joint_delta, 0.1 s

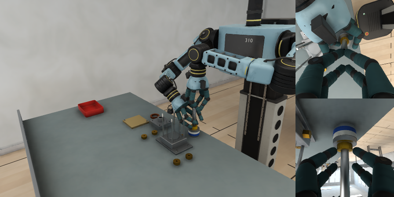R joints 38 35 -53 101 -88 69 30, 406 3 67, -18 74 -65, -97 -24 0, 29, tips 19 -22 131, 19 23 131, -19 23 131, -19 -23 131. L joints 80 22 -79 104 -97 98 -115, 410 15 148, 0 -2 -100, -96 27 -1, 0, tips 18 5 131, 19 -8 131, -19 -5 131, -19 7 131. Torso joints 716. Base. Camera 1025 622 530, -49 -79 -37, -83 55 -6

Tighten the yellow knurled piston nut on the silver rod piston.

R501499501497501501500480t500509497i500486495m500486495r500514496 L494494486491489497499500t500493498i500512496m500509496r500492497 T499 B500500500
